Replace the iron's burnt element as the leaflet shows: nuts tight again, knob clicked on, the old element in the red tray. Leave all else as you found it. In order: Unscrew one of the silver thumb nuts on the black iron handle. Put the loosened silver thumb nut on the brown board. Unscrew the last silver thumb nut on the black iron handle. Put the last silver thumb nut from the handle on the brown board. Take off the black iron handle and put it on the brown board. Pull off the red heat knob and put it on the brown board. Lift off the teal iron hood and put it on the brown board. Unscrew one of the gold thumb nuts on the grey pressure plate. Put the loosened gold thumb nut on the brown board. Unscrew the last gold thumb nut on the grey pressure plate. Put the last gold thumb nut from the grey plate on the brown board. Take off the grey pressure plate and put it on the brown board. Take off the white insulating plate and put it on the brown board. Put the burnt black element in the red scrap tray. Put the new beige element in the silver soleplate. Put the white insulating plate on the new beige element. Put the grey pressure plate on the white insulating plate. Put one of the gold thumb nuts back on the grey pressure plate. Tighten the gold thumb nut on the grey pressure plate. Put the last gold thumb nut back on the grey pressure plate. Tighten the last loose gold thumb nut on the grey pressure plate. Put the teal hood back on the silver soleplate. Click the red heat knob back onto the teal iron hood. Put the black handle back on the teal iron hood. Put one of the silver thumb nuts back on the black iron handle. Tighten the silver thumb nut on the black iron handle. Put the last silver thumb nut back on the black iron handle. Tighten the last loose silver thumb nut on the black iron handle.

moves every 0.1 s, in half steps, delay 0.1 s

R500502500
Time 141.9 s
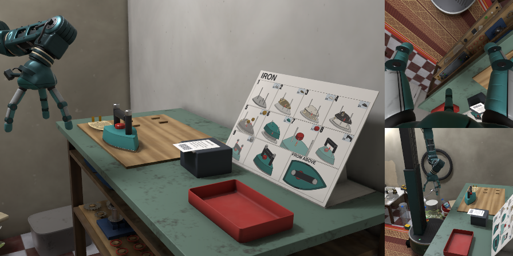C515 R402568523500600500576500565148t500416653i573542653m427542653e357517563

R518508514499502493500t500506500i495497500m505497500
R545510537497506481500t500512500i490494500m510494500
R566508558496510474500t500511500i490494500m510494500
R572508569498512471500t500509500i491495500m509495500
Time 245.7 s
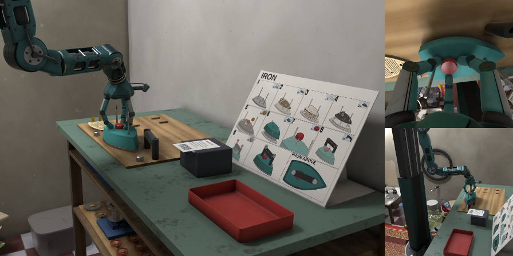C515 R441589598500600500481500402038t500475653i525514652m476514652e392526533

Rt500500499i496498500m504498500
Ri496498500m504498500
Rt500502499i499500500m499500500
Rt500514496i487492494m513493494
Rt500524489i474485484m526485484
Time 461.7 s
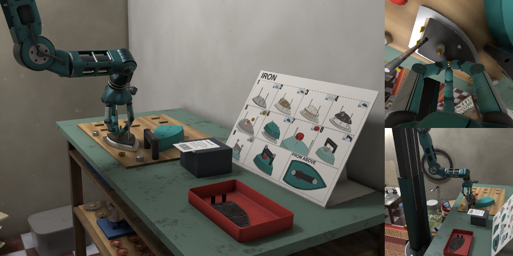C515 R441593588500600499558499419007t500489651i510506651m489506651e398525536

Rt500510494i485491490m515491490
Rt500509495i486492491m513492491
R500500500500492500500t500506497i490494494m510494494
R500500500500450500500t500505497i491495494m509495494
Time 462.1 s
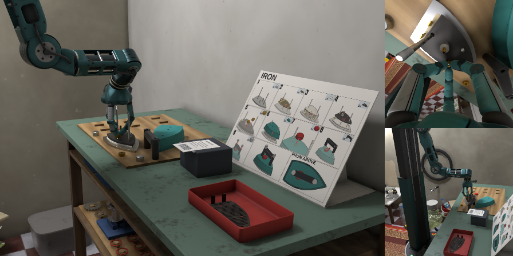C515 R441592588500600500568500427007t500489651i510506652m489506651e400524537

R500502500500412500500t500504497i492495495m508495495
R498514499500422500500t500504498m508496496
R496526498499462502500t500495503i505503503m495503503
R499524497499530502500t500495503
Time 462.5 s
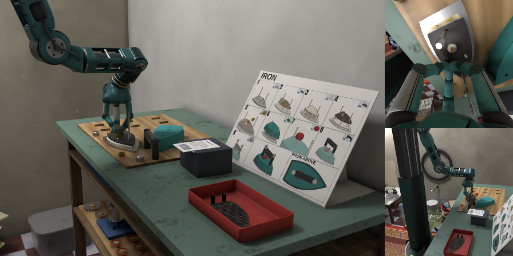C515 R441593588501600500593500464000t500491649i507504649m493504649e406522542

R501522498498590499500t500493504
R499524497498622499500t500492504i505503503m495503503
R499522497499622502500t500491505m495503504
R499512497499590502500t500490506i506504504m494504505
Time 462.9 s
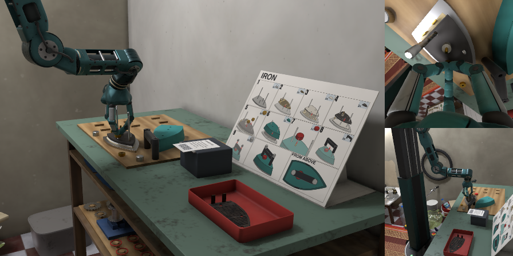C515 R441593588501600500568499426001t500491649i507504650m492505649e401524537

R498502499t500489506i507504505m493504505
R499502502500472500500t500489505i507504504m493504504
R500506500500414500500t500498501i501501501m494503503
R502504501500384500500t500504498i499499499m500500499
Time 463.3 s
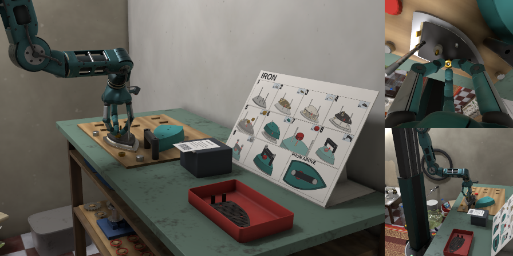C515 R441592588500600499543499410017t500481655i514508654m487508654e396525534

R500506500500382500500i498499498m502499498
R500516500501414503500t500503498i498499499m503498498
R498526499499462502500t500502499
R500522500500530500500
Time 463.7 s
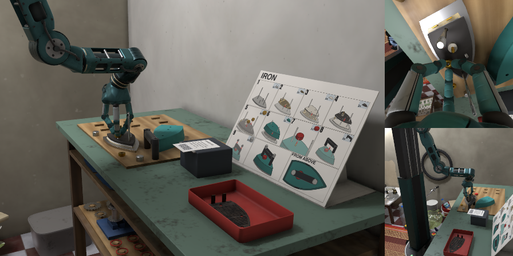C515 R441593588500600501593500464013t500485653i512507653m487508653e406522542

R499520497498590499500
R501520498499622502500
R501518498499622502500m502499500
R498508499500590500500
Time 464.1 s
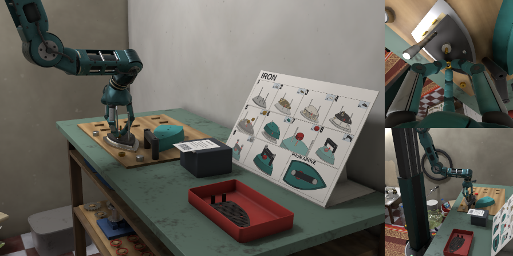C515 R441593588500600500568500426012t500486652i512507653m487508653e401524537

R498498499
R500498500500472500500m502499499
R502502501500414500500t500501500i499499499
R502504501500382500500
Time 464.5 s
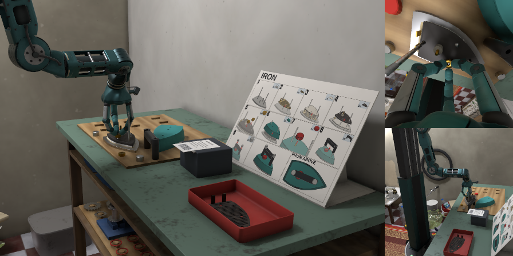C515 R441592588500600499543499410011t500486652i512507653m488507653e396525534

R500508500502382501500m499500500
R499516502501414503500
R499524502499462502500t500499500
R500524500498532499500
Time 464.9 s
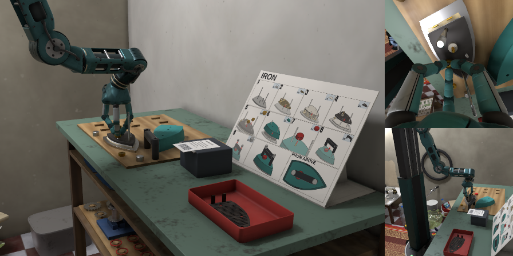C515 R441593588500600501593500464009t500487652i511506652m488507652e406522542

R501524498498590499500i501501501
R501524498500620500500m500500501
R501522498499622502500
R500512500499590502500t500498502
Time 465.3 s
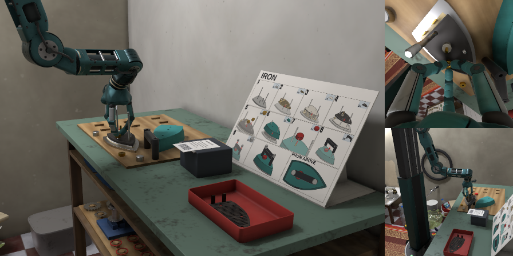C515 R441593588501600500568500427009t500487651i511506651m488507652e401524537

R500502500500544500500i502501502
R500500500500472500500t500497502
R500502500500414500500
R502504501500382500500t500500499i499500500
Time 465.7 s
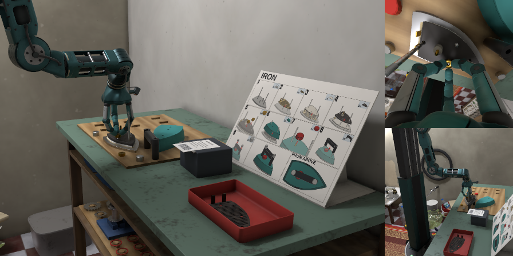C515 R441592588500600499543499410012t500486653i513507653m488507653e396525534

R502506501502382501500i499499499
R501516503502414501500
R499526502t500501500
R498522499497532501500
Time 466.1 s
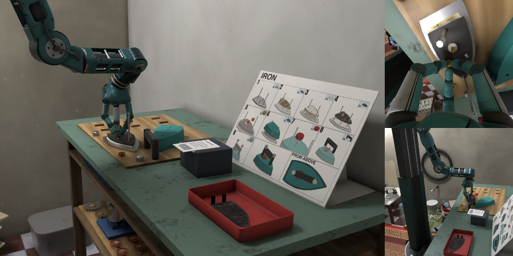C515 R441593588500600501593500464011t500486652i512507653m488507653e406522542

R501522498497590501500
R501522498500620500500
R501520498500620500500t500499501
R498510499500590500500
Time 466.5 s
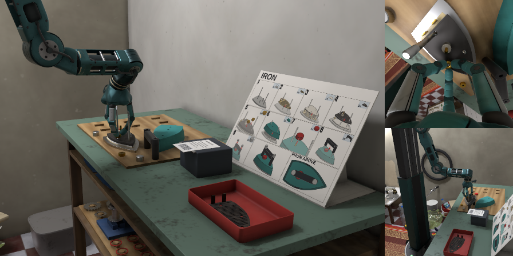C515 R441593588500600500568500426011t500487652i512507652m488507653e401524537

R500500500
R500500500500472500500
R502502501500414500500
R502504501500382500500
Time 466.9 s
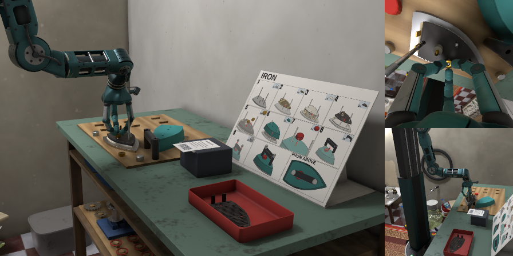C515 R441592588500600499543500410011t500486653i512507652m488507653e396525534

R502506501500382500500
R499516502502416501500
R499524502499462502500
R500524500499530502500
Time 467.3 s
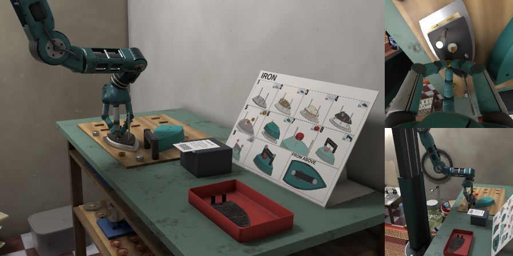C515 R441593588501600501593500464011t500486652i512507652m488507653e406522542

R501522498498590499500
R501522498498622499500
R500520500500622500500
R500510500500588500500
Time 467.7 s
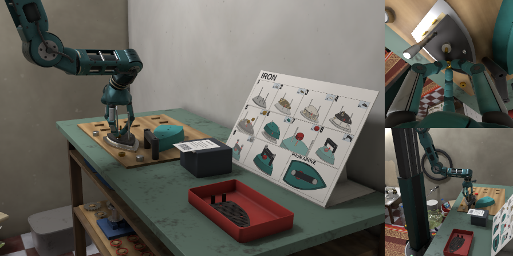C515 R441593588500600500567500426011t500487652i512507652m488507653e401524538

R500500500500542500500
R500500500500472500500t500499501
R500502500501422498500
R502504501502432501500
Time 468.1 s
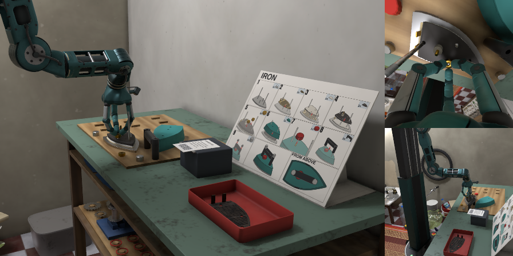C515 R441592588500600499543499410011t500486653i512507652m488507653e396525534

hold
R500504500t500501499
R498504499500500500500
hold
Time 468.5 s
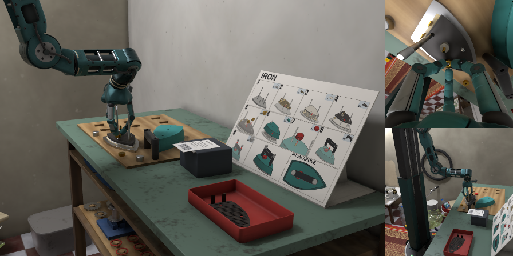C515 R441592588500600500568500427011t500486653i512507652m488507653e400524537

R500508500500492500500
R502508501500450500500
R502508501500412500500
R502516501500420500500
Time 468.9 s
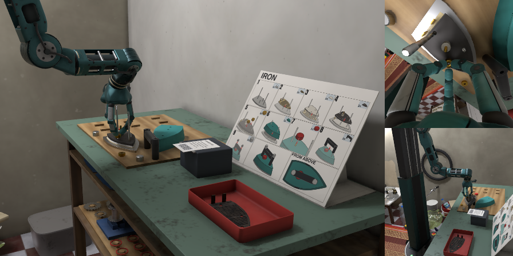C515 R441592588500600500577500437011t500487652i512507652m488507653e402524538

R499526502
R500524500498530499500
R501522498498590499500t500499501
R501522498500622500500t500498502
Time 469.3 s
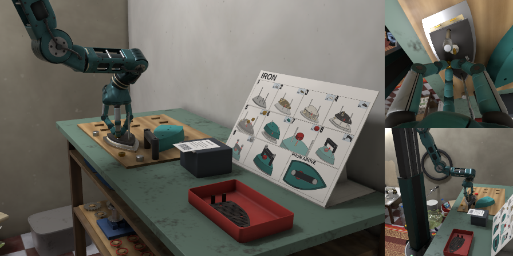C515 R441593588500600500592500460011t500487651i512507652m487507653e406522542

R501520498499622502500
R500510500500590500500
R500500500500542500500
R500500500500472500500t500497502
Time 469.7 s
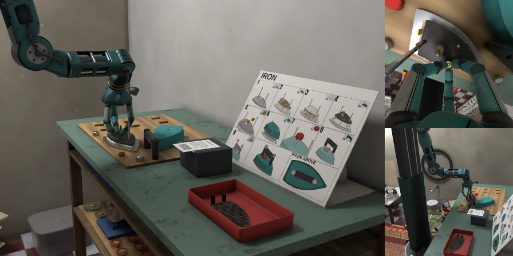C515 R441593588500600500539500408011t500487652i512507652m488507653e396525534

R500502500500412500500t500498501
R500504500500382500500t500500499
R502506501502382501500t500501499
R502516501501416503500
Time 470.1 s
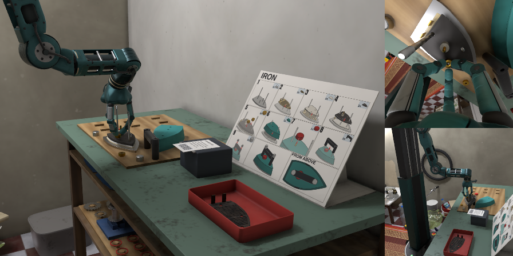C515 R441592588501600500576499435012t500485653i512507652m488507653e401524538

R499526502499462502500
R498524499498532499500
R499522497498590499500
R501522498500620500500
